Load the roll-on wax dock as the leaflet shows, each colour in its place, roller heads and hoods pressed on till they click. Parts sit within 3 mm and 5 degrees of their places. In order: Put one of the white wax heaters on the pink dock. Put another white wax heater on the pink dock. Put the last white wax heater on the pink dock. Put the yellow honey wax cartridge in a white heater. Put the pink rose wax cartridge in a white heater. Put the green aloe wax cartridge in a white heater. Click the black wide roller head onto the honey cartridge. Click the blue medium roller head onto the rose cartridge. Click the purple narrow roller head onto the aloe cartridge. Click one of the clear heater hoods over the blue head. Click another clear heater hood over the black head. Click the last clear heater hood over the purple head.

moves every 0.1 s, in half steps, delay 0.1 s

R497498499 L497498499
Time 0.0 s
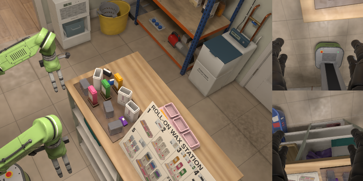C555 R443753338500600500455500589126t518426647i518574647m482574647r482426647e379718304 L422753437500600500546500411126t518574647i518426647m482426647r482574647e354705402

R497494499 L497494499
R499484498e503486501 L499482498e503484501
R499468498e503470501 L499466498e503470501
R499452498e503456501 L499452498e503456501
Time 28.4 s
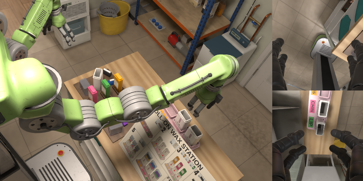C555 R579709379502600500578498563051t518467647i518534646m482533646r482467646e511676356 L420736490500600500590500457126t518574647i518426647m482426647r482574647e389698424

R430498543499458503500
R431504545499458503500
R433508544499458503500
R432510542498458501500
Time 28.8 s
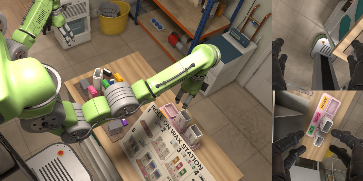C555 R566709388501600501556499583051t518467647i518534646m482533646r482467646e501675359 L420736490500600500590500457126t518574647i518426647m482426647r482574647e389698424

R430512543498460501500
R430512543498458501500
R432510542499458503500
R432510542501458502500
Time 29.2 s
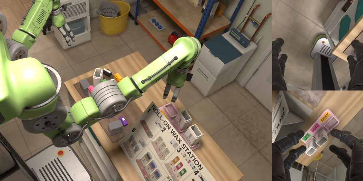C555 R552711397501600500530500595051t518467647i518534646m482533646r482467646e490677361 L420736490500600500590500457126t518574647i518426647m482426647r482574647e389698424

R433510544501460502500e457496507 Le501502502
R433512544500460500500e459502507
R432510542501460497500e460514505
R433512539504458495500e462528504
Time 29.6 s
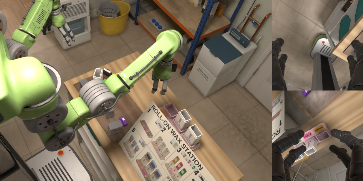C555 R538714406502600501501499600051t518467647i518534646m482533646r482467646e481678362 L420736490500600500590500457126t518574647i518426647m482426647r482574647e389698424

R434508541504460495500e463530502 Le501500502
R434508541504460495500e466526503
R434508541503460498500e470520505
R434510541502460499500e473516506
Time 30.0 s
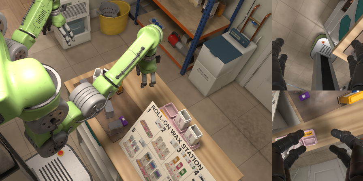C555 R525716415505600504472497596051t518467647i518534646m482533646r482467646e473684362 L420736490500600500590500457126t518574647i518426647m482426647r482574647e389699424

R434512541498460501500e477512513
R434510541498460501500
R435510543498458501500
R435508543498458501500
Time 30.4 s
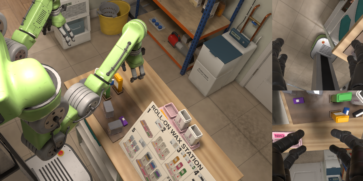C555 R511718424504600505446498584051t518467647i518534646m482533646r482467646e467686364 L420736491500600500590500457126t518574647i518426647m482426647r482574647e389699424

R434510541497460502500
R435508543495460503500
R436510542495460503500
R436510542495460503500
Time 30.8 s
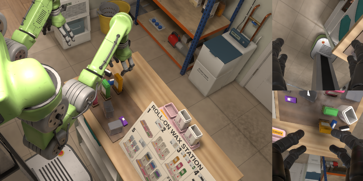C555 R498720433502600502424500565051t518467647i518534646m482533646r482467646e463686367 L420736491500600500590500457126t518574647i518426647m482426647r482574647e389699424

R435514540497460502500
R434518541498460501500
R434528541500460500500
R435538540501460502500
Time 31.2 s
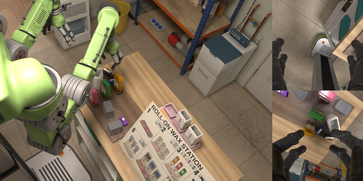C555 R484724442501600499409501541051t518467647i518534646m482533646r482467646e460685373 L420736491500600500590500457126t518574647i518426647m482426647r482574647e389699424

R444554535501466502500
R455568527503472501500
R470578517503482501500
R486580507503490501500
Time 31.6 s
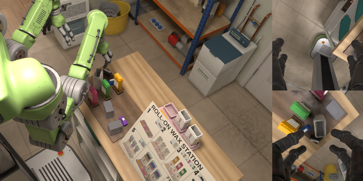C555 R473736449501600499402501518051t518467647i518534646m482533646r482467646e456692377 L420736491500600500590500457126t518574647i518426647m482426647r482574647e389699424

R496566501e497532495
R498548497e498520494
R499524496e499510496
Re502508499
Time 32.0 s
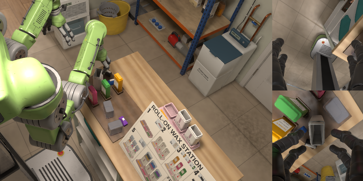C555 R472748450500600500401500516051t518467647i518534646m482533646r482467646e455699376 L420736491500600500590500457126t518574647i518426647m482426647r482574647e389699424

hold
R501500497500500500500
hold
R501502497
R501518494500498500500
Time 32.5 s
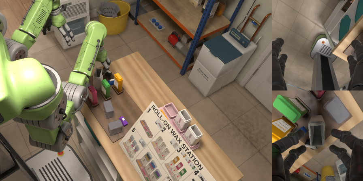C555 R472749450500600500401500516051t518467647i518534646m482533646r482467646e455700376 L420736491500600500590500457126t518574647i518426647m482426647r482574647e389699424

R500538493
R500546493
R499542496
R501524497
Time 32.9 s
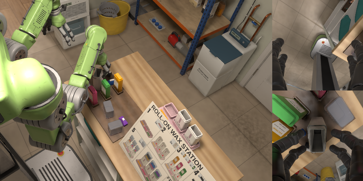C555 R472755450500600500401500515051t518467647i518534646m482533646r482467646e455703375 L420736491500600500590500457126t518574647i518426647m482426647r482574647e389699424

R501508497
hold
hold
hold
hold
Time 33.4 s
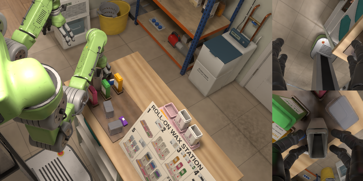C555 R472758449500600500401500515051t518467647i518534646m482533646r482467646e455705375 L420736491500600500590500457126t518574647i518426647m482426647r482574647e389699424

hold
R502500496
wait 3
Rt500505500i500495500m500496501r500504501
Rt500511500i500490500m500490501r500510501
Rt500512500i500488500m500489500r500511500
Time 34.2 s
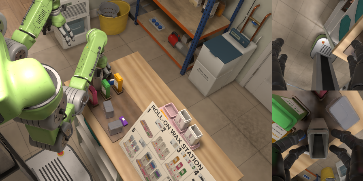C555 R473759449500600500401500515050t518468647i518533646m482532646r482468646e455705375 L420736491500600500590500457126t518574647i518426647m482426647r482574647e389699424

Rt500504499i500495499m500494499r500506499
Rt500514494i500478492m500478492r500521492
Rt500527487i500461481m500461481r500537481
Rt500534483i500454474m500454473r500545474
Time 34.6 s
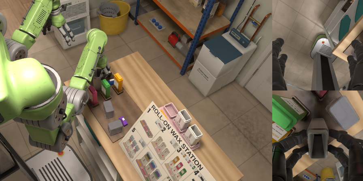C555 R473759449500600500401500515036t518475646i518526646m482526647r482474647e455705375 L420736491500600500590500457126t518574647i518426647m482426647r482574647e389699424

hold
R499488496t500532484m500455474r500543476
R499472496
R501448497
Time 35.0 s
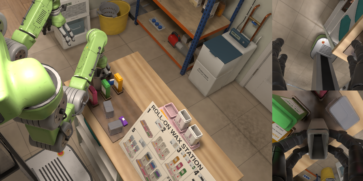C555 R473758449500600500401500515033t519477645i518526646m482525646r482476645e455705375 L420736491500600500590500457126t518574647i518426647m482426647r482574647e389699424

R499420498
R501400497
R501392497
R508398495500498500500
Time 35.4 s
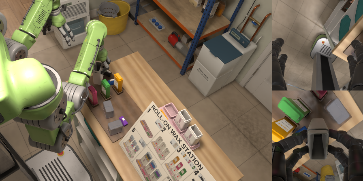C555 R473744449500600500401500515033t519477645i518526646m482525646r482476645e455698375 L420736491500600500590500457126t518574647i518426647m482426647r482574647e389699424

R519410490500496500500
R536430481498492501500
R554446477498490501500
R570462471500488500500
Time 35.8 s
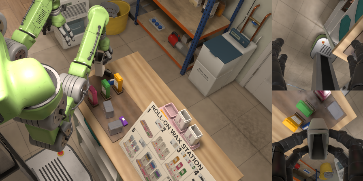C555 R477726448500600501401500512033t519477645i518526646m482525646r482476645e457687376 L420736491500600500590500457126t518574647i518426647m482426647r482574647e389699424

R584480464499484498500
R595494459499482498500
R600504456500482500500
R603508456500482500500
